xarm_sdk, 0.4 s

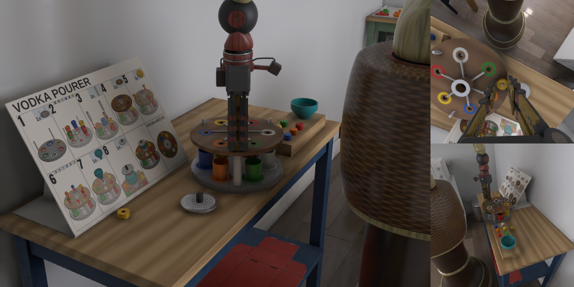R 418 114 956, -1 0 -100, -35 93 0, 25. Camera 37 1176 1448, 35 -84 -41, -93 -38 -1
arm.set_servo_cartesian([417.5, 114.3, 955.7, 179.9, -0.4, -159.2])
arm.set_gripper_position(161)

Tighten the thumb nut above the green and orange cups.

arm.set_servo_cartesian([416.9, 114.2, 956.1, 180.2, -0.4, -187.1])
arm.set_gripper_position(107)
